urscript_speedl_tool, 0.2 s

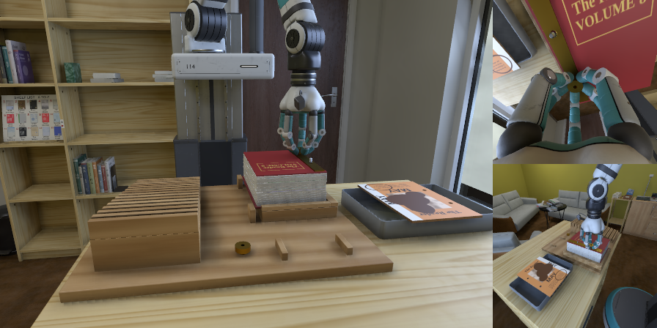R 132 169 771, 0 100 0, -39 0 92, 20, tips 0 -16 146, 17 -6 146, 11 15 146, -11 15 146, -17 -6 147. Base. Camera 303, 0 26 96, 100 1 0

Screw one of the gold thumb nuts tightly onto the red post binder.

speedl(in_tool([0.000, 0.000, 0.000, 0.00, 0.00, 1.24]), a=5)
rq_move(246)
set_thumb([0.000, 0.000, 0.000])
set_index([0.000, 0.000, 0.000])
set_middle([0.000, 0.000, 0.000])
set_ring([0.000, 0.000, 0.000])
set_little([0.000, 0.000, 0.000])
set_base([0.000, 0.000, 0.00])
